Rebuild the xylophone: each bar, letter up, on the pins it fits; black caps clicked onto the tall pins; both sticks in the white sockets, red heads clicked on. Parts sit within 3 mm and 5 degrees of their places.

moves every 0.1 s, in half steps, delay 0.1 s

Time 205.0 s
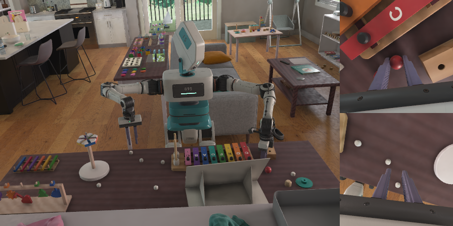C526 R428736633500600500402500482029e387673696 L615768607500600500546500589033e635684678

L486438501
L469418506e497462501
L449416511
L428426516
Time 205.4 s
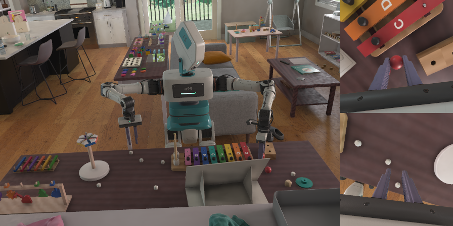C526 R428736633500600500402500482029e387673696 L610753608500600499545501589033e636679679

L415442518
L405452520
L401460520e471472478
L400464521e466470475
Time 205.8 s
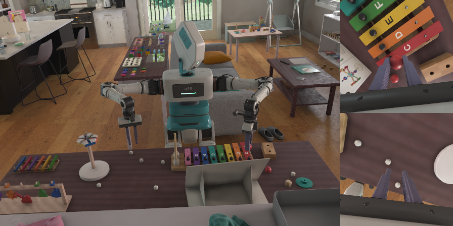C526 R428736633500600500402500482029e387673696 L591741612500600499546501589033e632673677

L400466521502500501500e462476473
L398466520e455478469
L398466520e451476469
L400466521e447474472
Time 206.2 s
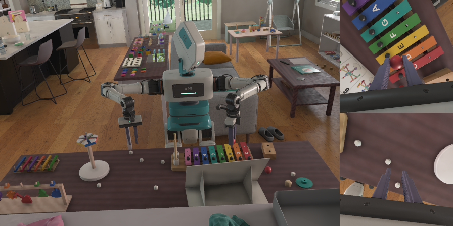C526 R428736633500600500402500482029e387673696 L568733617500600500545500589033e623667670

L400466521e441476471
L400466521e437476473
L398466520e432476475
L399466519e427476479
